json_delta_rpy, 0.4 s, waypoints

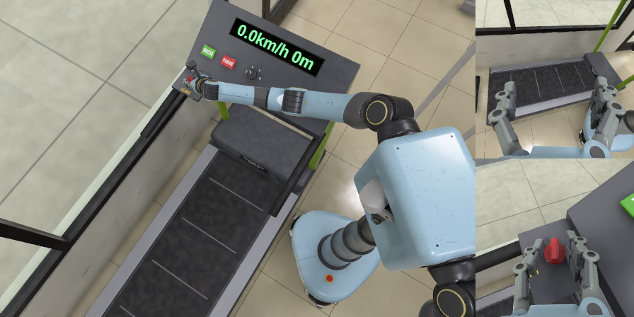R 553 -766 895, 35 -73 -59, -90 -43 0, 34. L 572 338 928, 36 -79 -50, -88 -46 10, 104. Camera 479 137 2213, -3 -36 -93, -98 21 -5

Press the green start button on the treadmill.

{"right": {"position": {"x": -2.1, "y": -1.4, "z": 17.1}, "rotation": {"roll": -0.5, "pitch": 2.0, "yaw": -0.8}}, "left": {"position": {"x": 0.0, "y": -0.2, "z": 0.1}}}
